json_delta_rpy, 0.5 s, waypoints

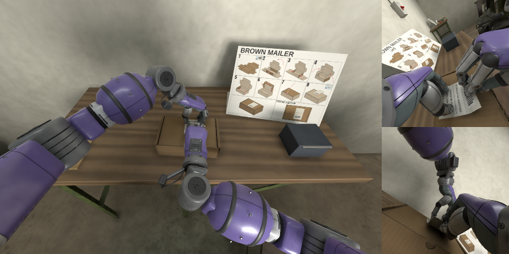R 502 -9 902, 76 -6 -65, 64 -6 76, 0, tips 16 40 124, 22 50 126, 4 51 125, -12 47 121. L 569 -15 885, -1 1 -100, -25 97 1, 31, tips 15 -23 124, 21 -69 125, 4 -70 125, -13 -70 122. Base. Head 0 48. Camera 167 0 1307, 67 0 -74, 0 -100 0

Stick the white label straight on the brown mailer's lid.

{"right": {"position": {"x": -0.6, "y": -0.4, "z": -0.1}, "rotation": {"roll": 0.1, "pitch": -0.1, "yaw": 0.0}, "thumb": {"thumb_x": -0.2, "thumb_y": -2.9, "thumb_z": 0.2}, "index": {"index_x": 0.3, "index_y": 2.8, "index_z": 0.0}, "middle": {"middle_x": 0.0, "middle_y": 2.1, "middle_z": -0.1}, "ring": {"ring_x": 0.0, "ring_y": 3.1, "ring_z": 0.0}}, "left": {"position": {"x": 0.0, "y": 2.0, "z": -6.0}, "rotation": {"roll": 0.2, "pitch": 0.0, "yaw": 0.5}, "grip": 0.33, "thumb": {"thumb_x": 0.1, "thumb_y": 0.0, "thumb_z": 0.0}, "index": {"index_x": -1.0, "index_y": -1.9, "index_z": 0.0}, "middle": {"middle_x": -0.1, "middle_y": -0.5, "middle_z": 0.1}}, "base": {"forward": -0.1, "left": 0.1, "turn_left": 0.0}, "head": {"pan": 0.0, "tilt": -0.1}}
